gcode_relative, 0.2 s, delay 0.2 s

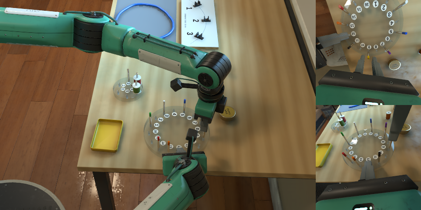R 690 -3 35, 2 79 -61, 100 -2 0, 0. L 769 55 84, 0 0 -100, 44 90 0, 22. Camera 575 -606 918, 6 67 -74, 100 -9 0

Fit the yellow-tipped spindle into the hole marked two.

T1 G91 G1 X0.0 Y0.0 Z0.0 A0.0 B0.0 C0.0 S0.1
T2 G91 G1 X-0.3 Y0.5 Z-3.2
